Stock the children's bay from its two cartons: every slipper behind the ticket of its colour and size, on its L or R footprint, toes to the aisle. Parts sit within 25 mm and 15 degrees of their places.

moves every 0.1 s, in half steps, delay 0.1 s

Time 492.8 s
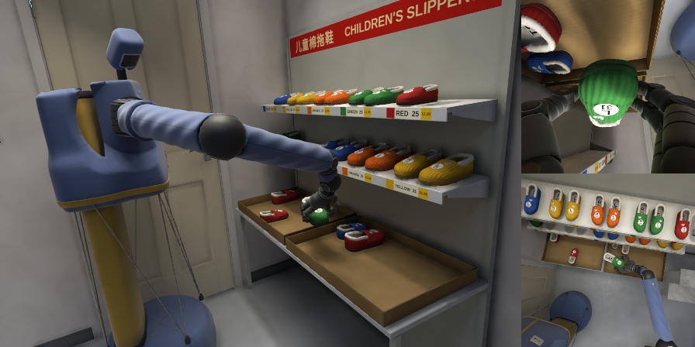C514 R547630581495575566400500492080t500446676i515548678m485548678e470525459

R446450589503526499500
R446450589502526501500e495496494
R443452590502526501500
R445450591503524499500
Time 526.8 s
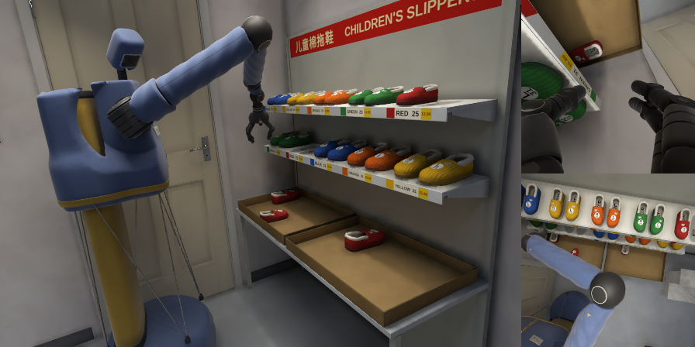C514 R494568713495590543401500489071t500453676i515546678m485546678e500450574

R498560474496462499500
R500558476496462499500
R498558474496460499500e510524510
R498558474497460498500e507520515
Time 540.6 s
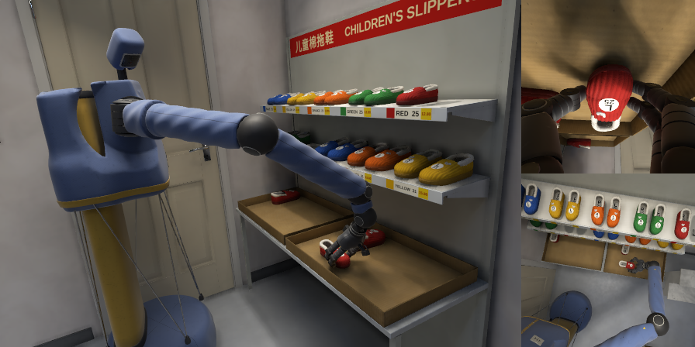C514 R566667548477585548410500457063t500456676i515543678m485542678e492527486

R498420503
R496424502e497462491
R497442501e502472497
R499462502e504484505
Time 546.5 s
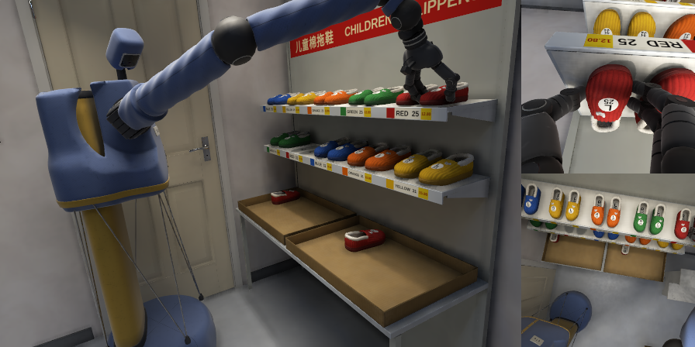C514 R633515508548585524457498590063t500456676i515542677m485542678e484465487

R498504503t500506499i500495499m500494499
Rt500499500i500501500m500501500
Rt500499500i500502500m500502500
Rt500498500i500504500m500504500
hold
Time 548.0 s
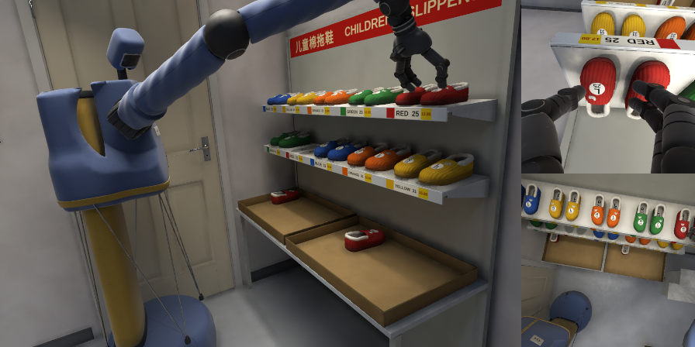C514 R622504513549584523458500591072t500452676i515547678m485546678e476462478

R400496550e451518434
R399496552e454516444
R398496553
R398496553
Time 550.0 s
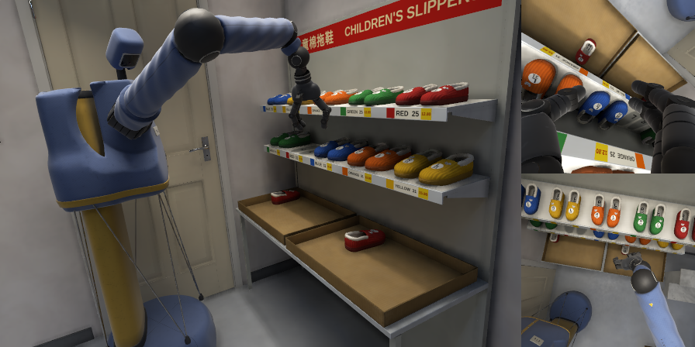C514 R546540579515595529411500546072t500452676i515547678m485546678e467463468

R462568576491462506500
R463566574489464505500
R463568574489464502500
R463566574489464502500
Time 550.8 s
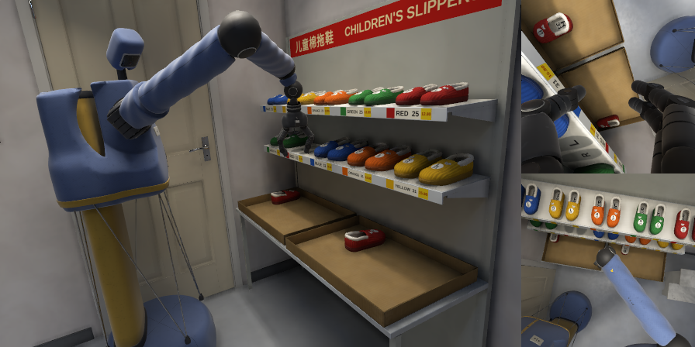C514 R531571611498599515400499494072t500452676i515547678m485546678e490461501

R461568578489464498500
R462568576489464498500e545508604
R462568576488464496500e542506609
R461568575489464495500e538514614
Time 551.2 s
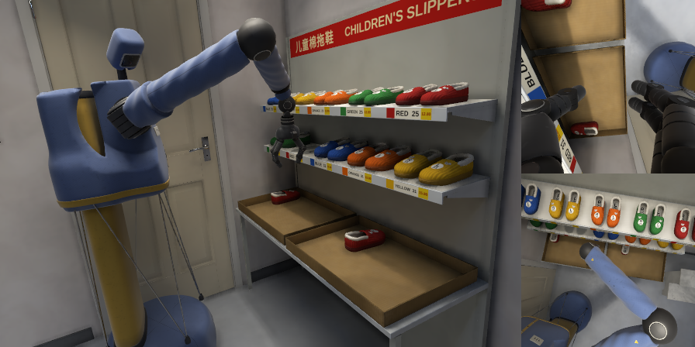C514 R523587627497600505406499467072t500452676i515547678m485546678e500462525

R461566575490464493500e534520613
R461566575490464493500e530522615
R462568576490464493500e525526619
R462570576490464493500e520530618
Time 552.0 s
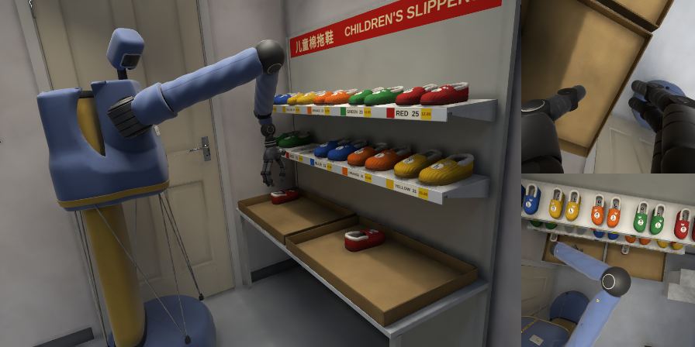C514 R508618659509599491437499422072t500452676i515547678m485546678e508472578

R470562582495464489500
R478556585496464488500
R485552585496464488500
R495544589496464488500
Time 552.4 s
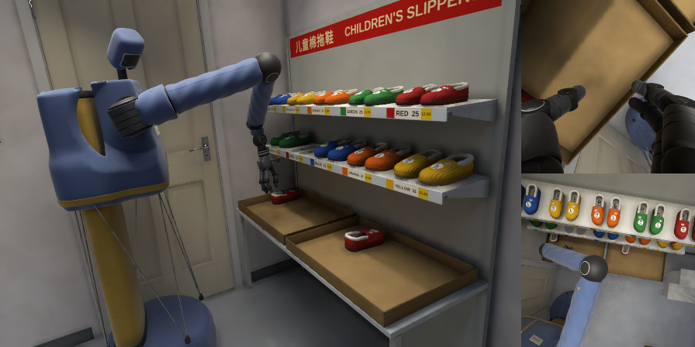C514 R504631677519598490460499408072t500452676i515547678m485546678e505480603

R501538593496462488500e484562584
R508534598497462486500e483560574
R512534598499462487500e480550568
R516528601502464487500e482552558
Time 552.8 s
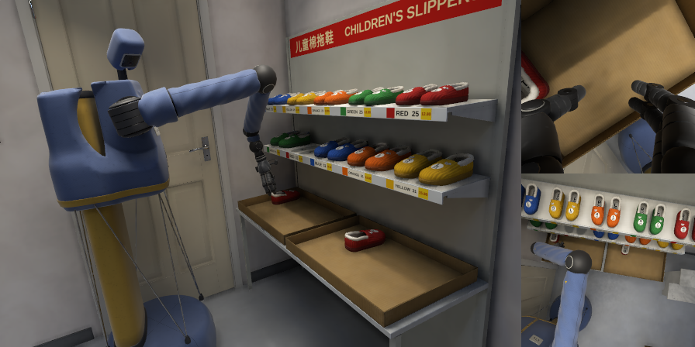C514 R506639698530595494487498401072t500452676i515547678m485546678e501490621

R517528599502464487500e489570544
R517530599502462487500e489574541
R517530599503462485500e489574534
R517530599505462486500e488570531
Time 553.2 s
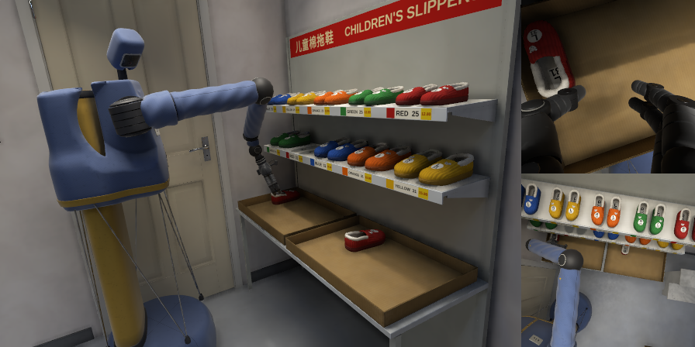C514 R510646720538592504515498401072t500452676i515547678m485546678e497504630

R518530597506464487500e492572522
R517530595506464487500
R519526589506466487500e494568508
R515520573507470490500e496560502
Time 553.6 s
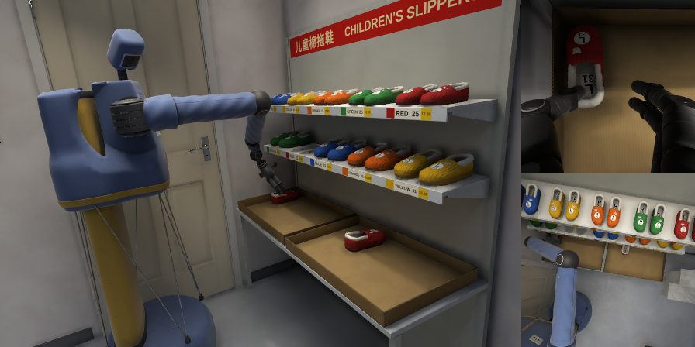C514 R513653741543589517540498408072t500452676i515547678m485546678e494518636

R512516550507480493500e498542499
R507504529506488495500e501528496
Re504522491
hold
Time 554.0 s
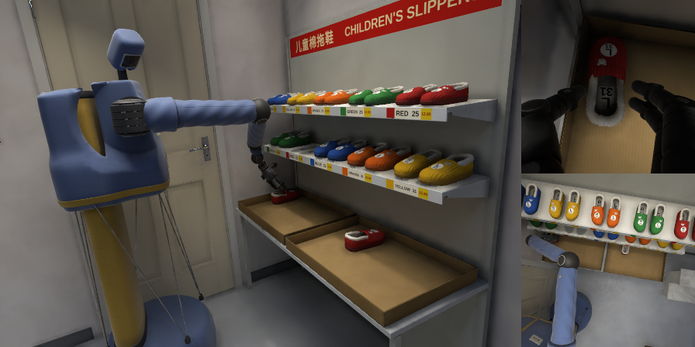C514 R515655749544587524549499413072t500452676i515547678m485546678e494524636

hold
R500498500500500500500
hold
R498500499t500495500i500505500m500505500
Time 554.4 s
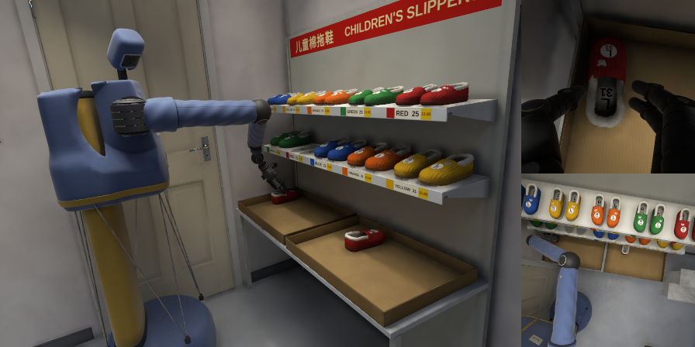C514 R515655748544587524549499413072t500452676i515547678m485546678e494524636

R496510499t500490500i500509500m500510500
R496522499m500509500
R494538501502502501500
R494546501e494554498
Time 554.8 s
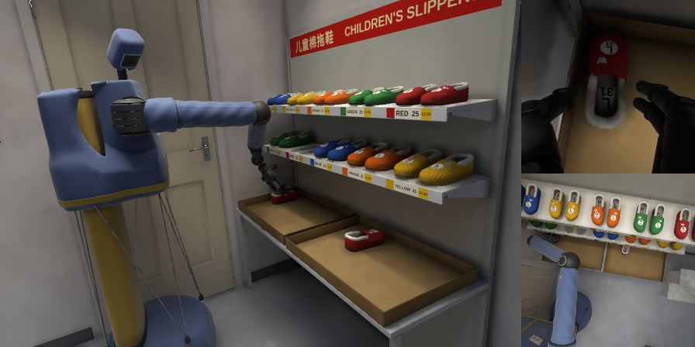C514 R515660749544587524549500413089t500443676i515555678m485555678e493527636

R496540499e497558491
R498528499e499548487
hold
R498502499
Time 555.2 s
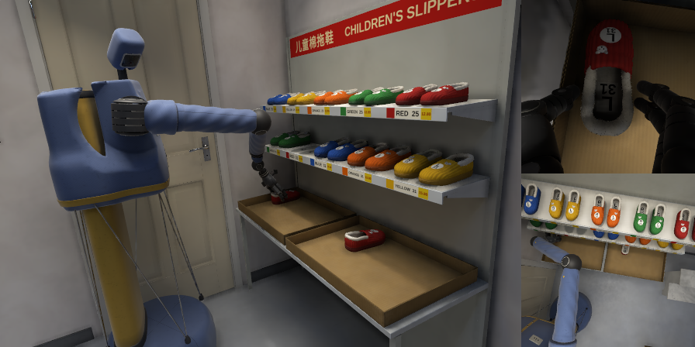C514 R515667748544587524548500412090t500443676i515555678m485556678e493536635

hold
Rt500500501
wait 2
R500498500t500499500
R501498498
hold
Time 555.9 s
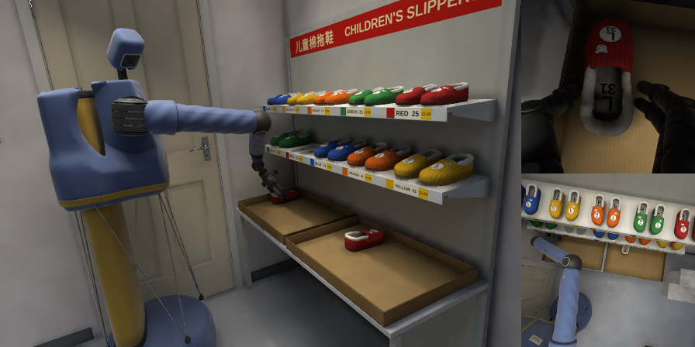C514 R515667748544587524548500412090t500443677i515555678m485556678e493536634

hold
Ri500499500m500499500
Rt500509500i500491500m500490500
Rt500511500i500488500m500488500
Rt500511500i500488500m500488500
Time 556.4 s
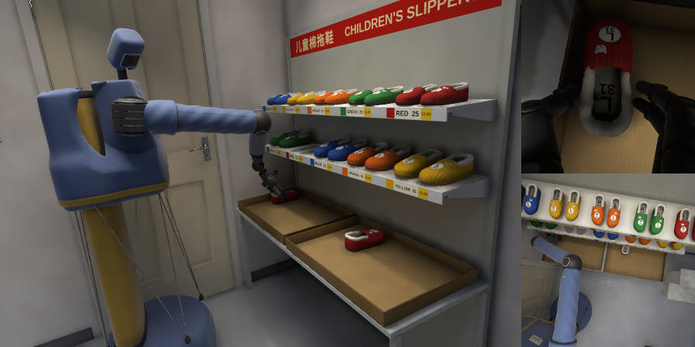C514 R515667748544587524548500412077t500449677i515548678m485548678e493536634

Rt500511500i500488500m500488500
Rt500500499i500499500m500498500
Rt500507499i500495499m500496500
Rt500515497i500491498m500491498
Rt500520497i500487498m500487498
R497490501i500487498
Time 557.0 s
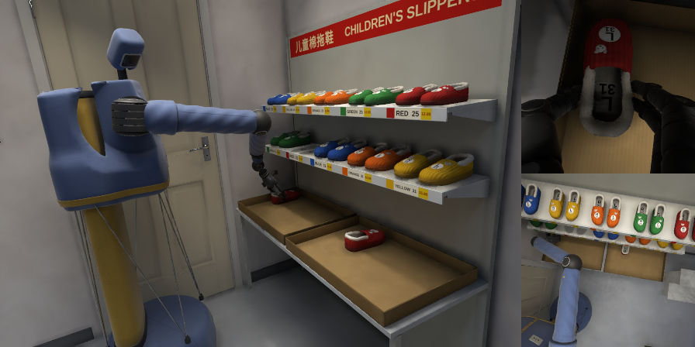C514 R515667748544587524548500412068t500453676i515544678m485544678e493536634

R497478501t500520497i500485498m500485498
R500456500
R500438500
R497426501
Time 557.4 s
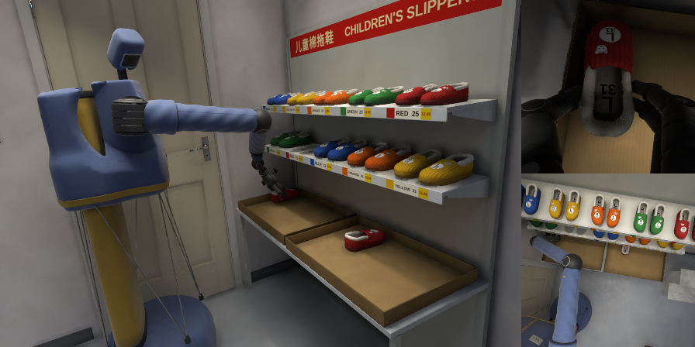C514 R515661748544587524548500412068t500454677i515544678m485544678e495531633

R497422501
R497434501
R499452502
R500474500
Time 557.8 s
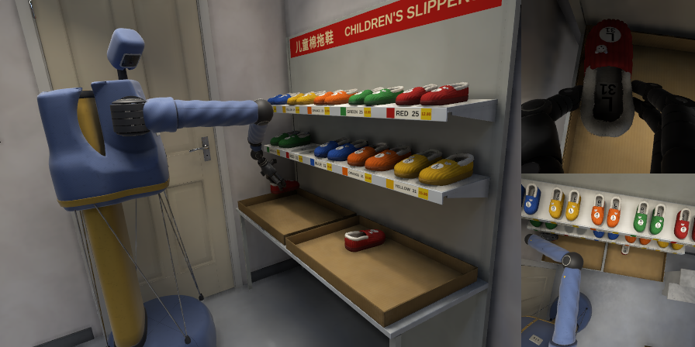C514 R515646748544587524548500413068t500454677i515544678m485544678e497522632

hold
hold
hold
hold
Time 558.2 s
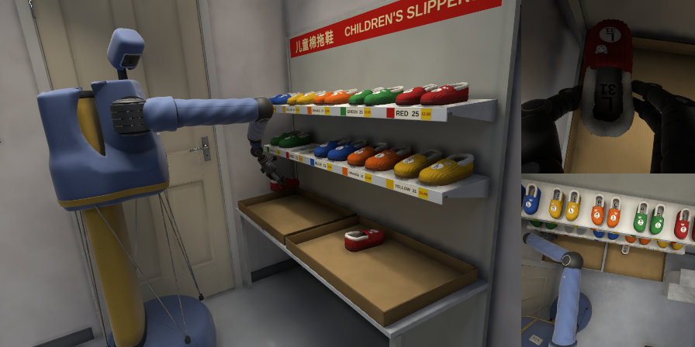C514 R515645748544587524548500412068t500454677i515544678m485544678e497521632

R498496489500506500500
R497496476500512500500
R495498458500522500500
R495498443498532499500
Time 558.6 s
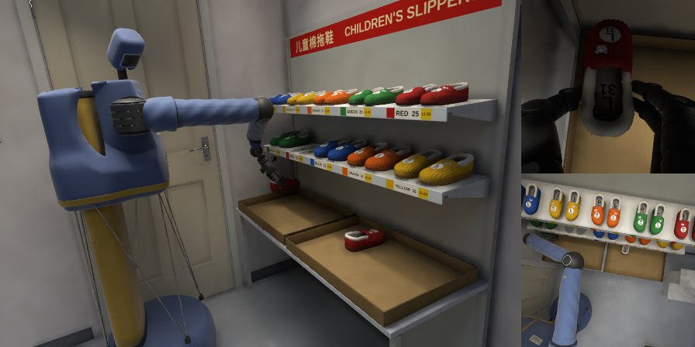C514 R515644743545587520540500408068t500454677i515544678m485544678e498522630

R497498434498536499500
R494498431499538497500
R496496429499540497500e501502498
R496496429498540499500e496474512
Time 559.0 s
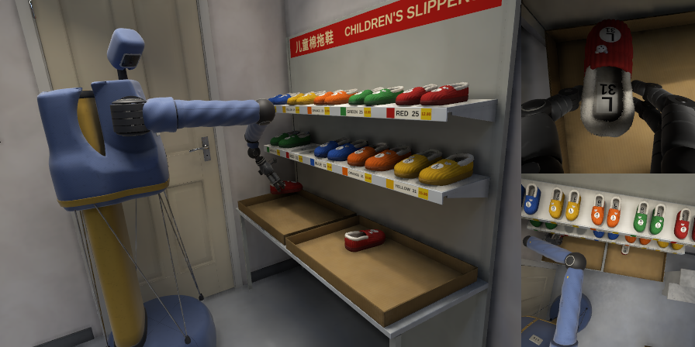C514 R514645728550586507514501401068t500454677i515544678m485544678e499523628

R497496430497540501500e491456520
R498496428497540501500e490450522
R498494428498540499500e487444525
R495500426498540499500e488456521
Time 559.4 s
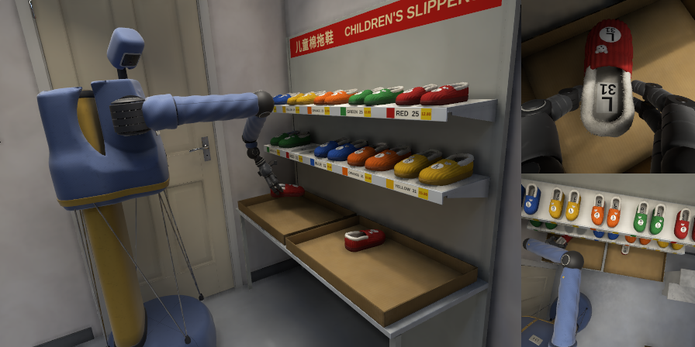C514 R514645712549587493485501401068t500454677i515544678m485544678e497513631

R498494428498540499500e492462512
R498496428497540501500e493472510
R498496428497540501500e499484502
R498496428497540501500e502480494
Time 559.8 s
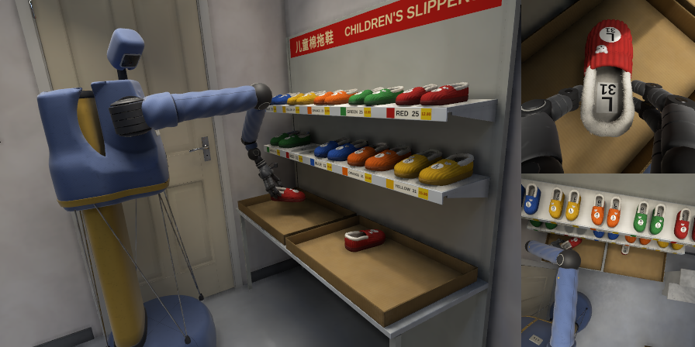C514 R514644696545586479457501410068t500454677i515544678m485544678e497505632

R497498427499540502500e502478494
R496498429498540499500e499478497
R497494430498538499500e501478496
R498496428497538501500e509484480
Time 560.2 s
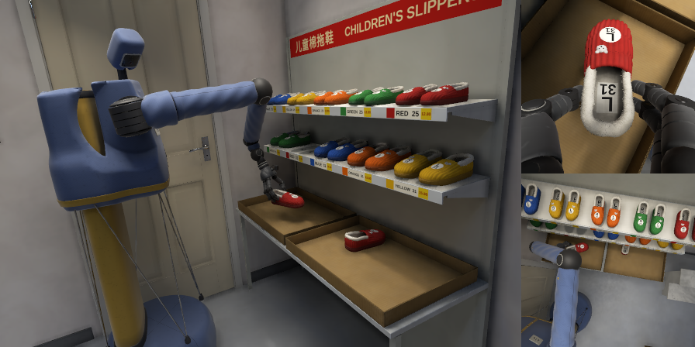C514 R513645680538586467433501426068t500454677i515544678m485544678e497499630

R499496427499540502500e508482481
R500498430500540500500e509488480
R498504436498534499500e515504471
R499516446499530502500e518526471
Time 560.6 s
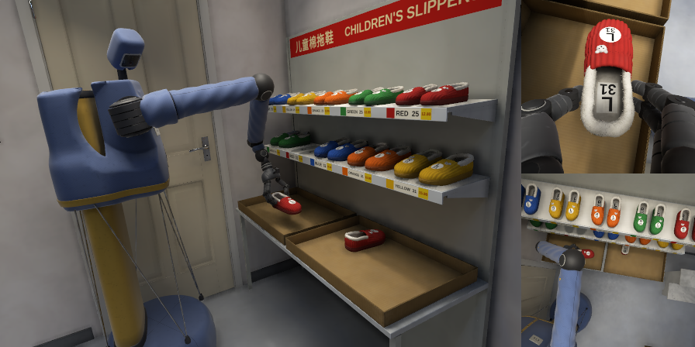C514 R513645665527587458415501448068t500454677i515544678m485544678e500497624

R499544463499522502500
R498572479498512499500
R497580491498504499500
R498570499
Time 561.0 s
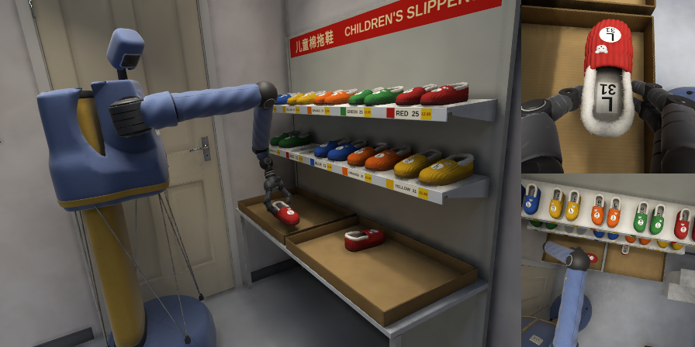C514 R513659659521586454409500458068t500454677i515544678m485544678e502508622

R497550501
R497530501
R499512502
hold
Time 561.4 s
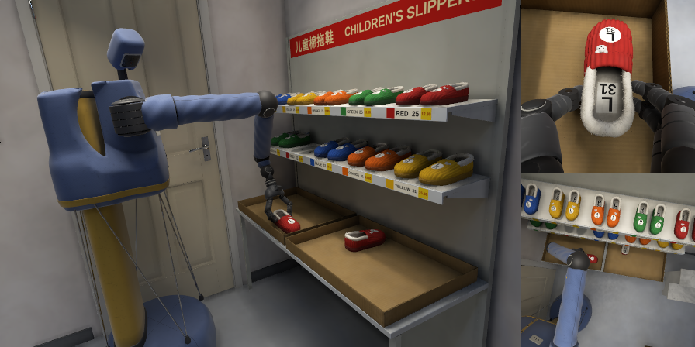C514 R513667659521586454410500457068t500454677i515544678m485544678e501515624

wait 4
R497496501
hold
hold
Rt500514498i500488498m500488498
Rt500505500i500496500m500496500
Rt500499500i500501500m500501500
Rt500498500i500502500m500502500
Rt500497500i500503500m500503500
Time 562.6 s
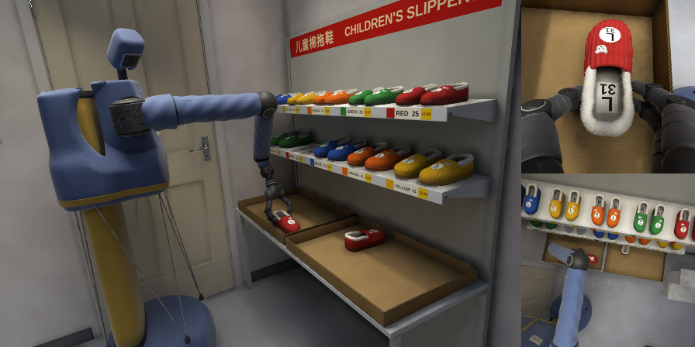C514 R513667659521586455410500457072t500451677i515546679m485545678e501515623

Rt500496500i500504500m500504500
Rt500488500i500512500m500512500
Rt500487500i500514500m500515500
hold
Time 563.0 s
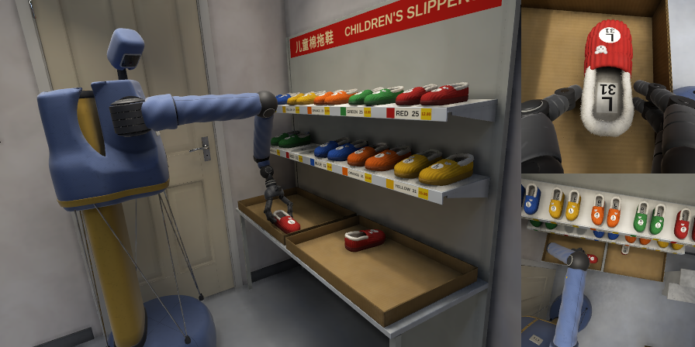C514 R513667659521586455410500457092t500441677i515556679m485556678e501515623

hold
Rt500499500
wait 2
R499496497505500503500
R502494494511500505500
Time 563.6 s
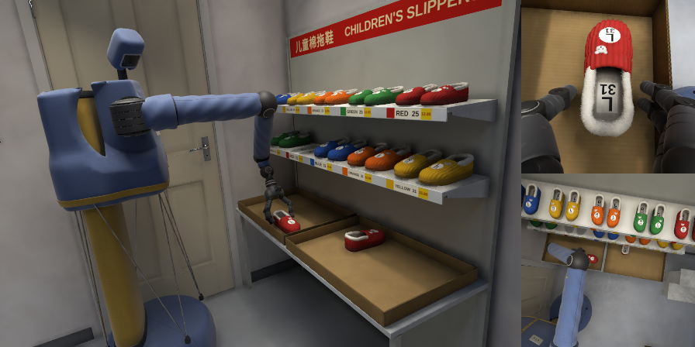C514 R513667659521587455410500457101t500437677i515561679m485562678e502515622

R507490486519500508500e530474431
R508488478525500513500
R511486476531500514500
R510488475535500517500
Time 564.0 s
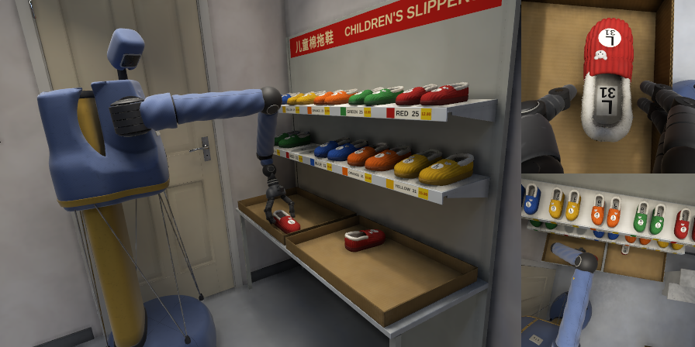C514 R514666656515594468410500457102t500437677i515561679m485562678e509509602

R511490474535500517500
R513492475535500517500
R511494476536500518500
R511496476536498518500
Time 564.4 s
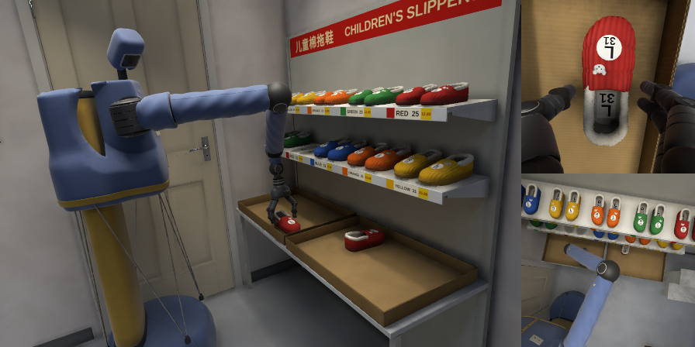C514 R517665651504600492410500457102t500437677i515561679m485562678e515508572

R511500476536498518500e502536349
R513502475535500517500
R513506475535500517500e486564359
R513506475535500517500e479560369
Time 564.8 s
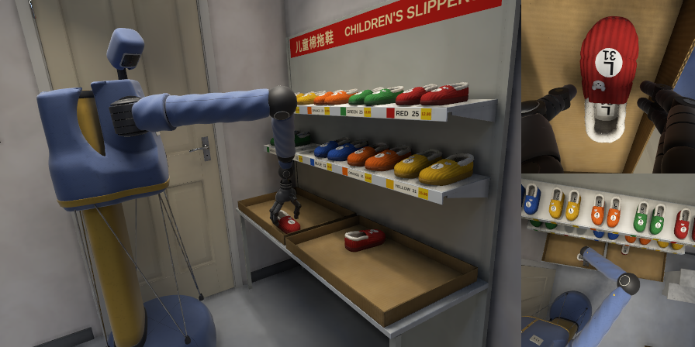C514 R519665647491598517410500456102t500437677i515561679m485562678e514516542

R511510474536500518500
R511510476536500518500
R511516474535500517500
R513514475533500515500
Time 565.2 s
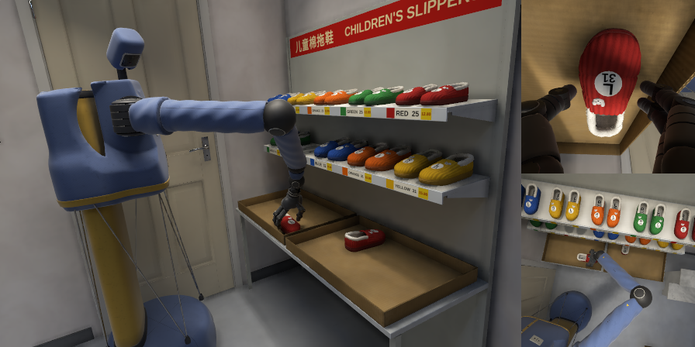C514 R522667642479589541411499455102t500437677i515561679m485562678e509526521

R510514478530500513500
R508512481525500513500
R505508489519500508500
R502504494511500505500
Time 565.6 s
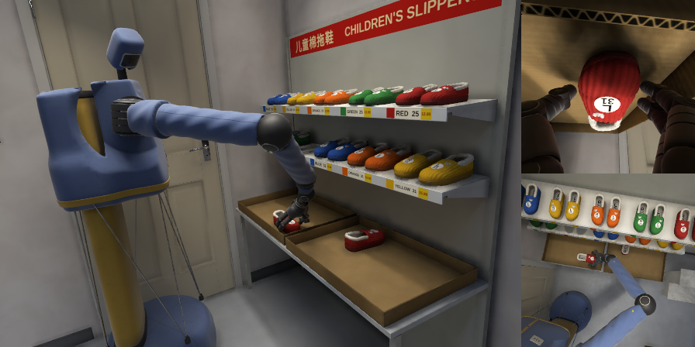C514 R524670638471577557411499455102t500437677i515561679m485562678e504535512

hold
hold
hold
Rt500505500i500497500m500496500
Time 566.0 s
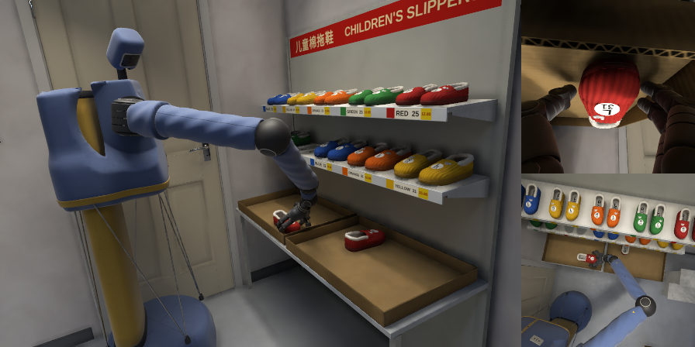C514 R524670637470574559411500455102t500437677i515561679m485562678e504536511

Rt500513500i500489500m500488500
hold
Ri500489500m500488500
Rt500492500i500500499m500494500
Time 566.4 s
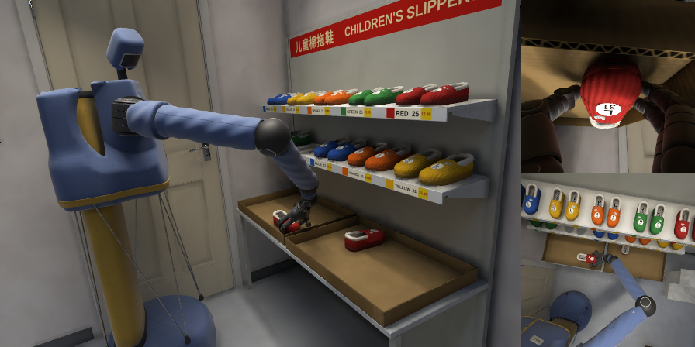C514 R524670637470574559411500455082t500447677i515552679m485552678e504536511

Rt500499500i500497500m500496500
Rt500509499i500493499m500493499
Rt500517499i500487499m500489499
R499496502m500488499
